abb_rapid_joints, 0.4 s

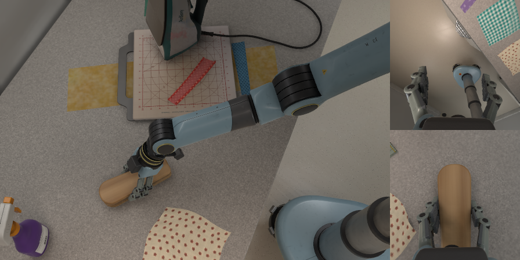R joints 43 10 32 18 -46 -21, 687 -336 20, 51 6 -86, 11 -99 0, 61. L joints 52 0 60 0 -112 0, 614 241 222, 0 0 -100, 0 -100 0, 104. Torso joints 646. Camera 632 27 1054, -15 -40 -91, -93 36 -1
T_ROB_R: MoveAbsJ [43.4,10.0,32.0,18.5,-46.5,-20.7], vmax, fine, tool0;
T_ROB_R: g_MoveTo 60.6;
T_ROB_L: MoveAbsJ [51.9,0.0,60.3,0.0,-112.1,0.0], vmax, fine, tool0;
T_ROB_L: g_MoveTo 104.0;
Set_torso [645.8];

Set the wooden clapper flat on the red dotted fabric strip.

T_ROB_R: MoveAbsJ [40.3,10.7,39.8,18.2,-51.0,-19.0], vmax, fine, tool0;
T_ROB_R: g_MoveTo 51.1;
T_ROB_L: MoveAbsJ [51.7,0.0,60.8,0.0,-112.4,0.0], vmax, fine, tool0;
